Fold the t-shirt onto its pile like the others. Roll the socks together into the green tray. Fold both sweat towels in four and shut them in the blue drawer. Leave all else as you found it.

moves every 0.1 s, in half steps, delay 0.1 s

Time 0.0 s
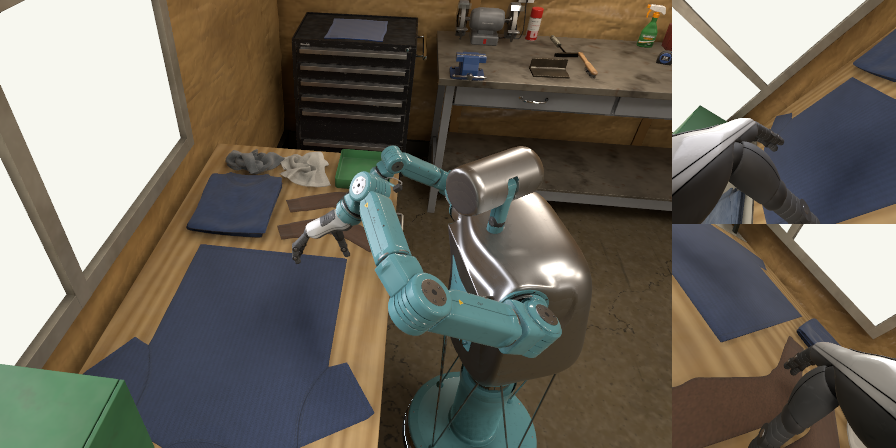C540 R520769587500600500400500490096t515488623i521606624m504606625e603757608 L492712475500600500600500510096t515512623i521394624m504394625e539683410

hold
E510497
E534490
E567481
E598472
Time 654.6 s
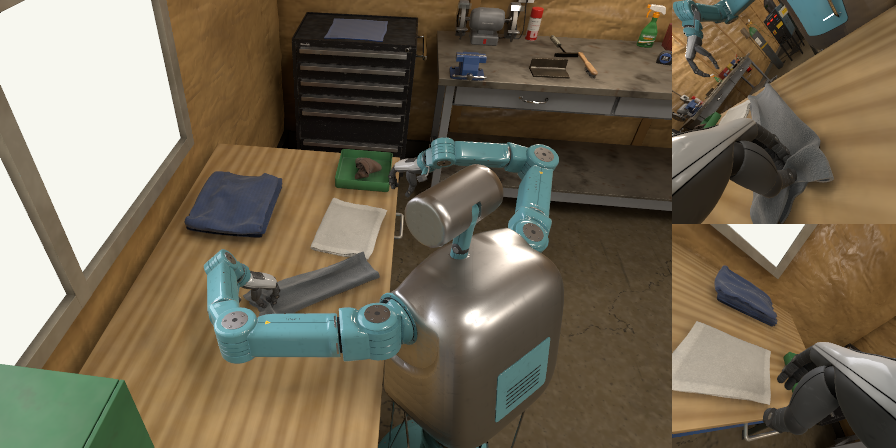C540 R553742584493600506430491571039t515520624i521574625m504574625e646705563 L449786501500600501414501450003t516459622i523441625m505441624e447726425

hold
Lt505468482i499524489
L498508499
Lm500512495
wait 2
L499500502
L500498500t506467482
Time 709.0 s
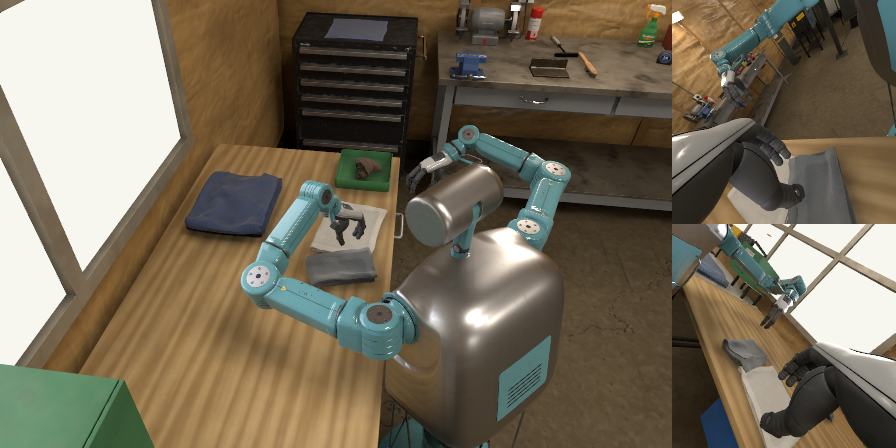C540 R569745588469594487413466465051t515514624i521580626m504580625e658717560 L510749532500600500420500440039t515480624i521426625m504426625e458723460

B507468528
B508461535
B510454540
B511448545
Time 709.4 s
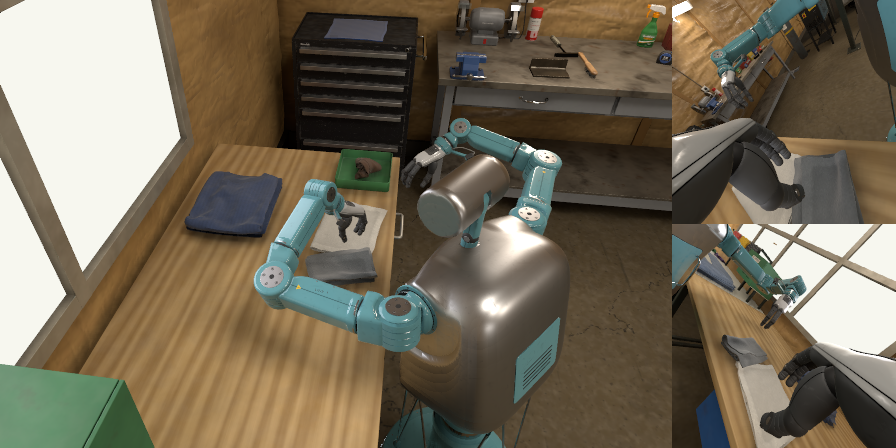C540 R565745597470594484416466457051t515514624i521580626m504580625e657717575 L512749536500600500426500433039t515480624i521426625m504426625e465723460

B513443550
B514439554
B515435557
B515433559
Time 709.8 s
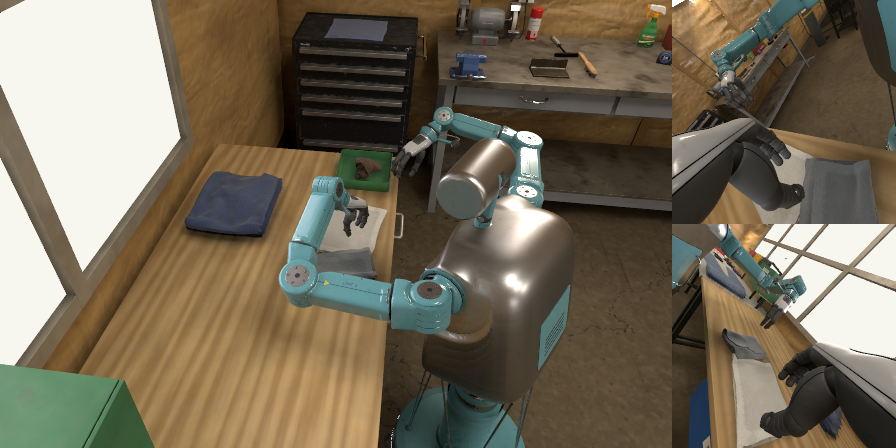C540 R558745613473594480424466445051t515514624i521580626m504580625e651717604 L515749544500600500437500422039t515480624i521426625m504426625e479723461

B516432560
B516432560
B516433560
B515434559
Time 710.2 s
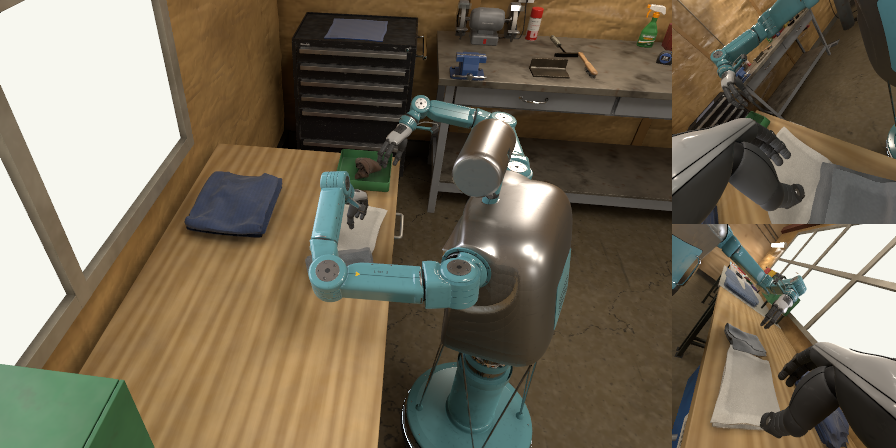C540 R545745629477594475435466432051t515514624i521580626m504580625e639717637 L516749553500600500452500412039t515480624i521426625m504426625e496723466

B514437556
B513440553
B513445549
B511450544
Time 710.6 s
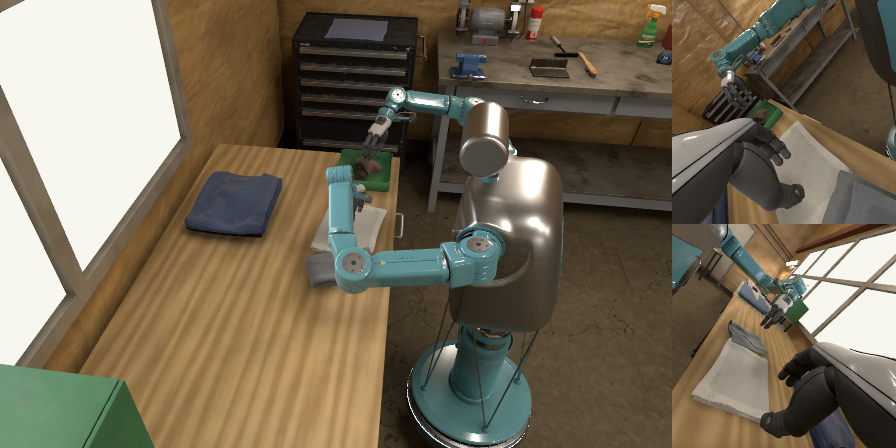C540 R532745641481594472447466422051t515514624i521580626m504580625e623717665 L515749562500600500468500405039t515480624i521426625m504426625e511723472

L498500498 B509457538
B507463532
B506471526
B504479519
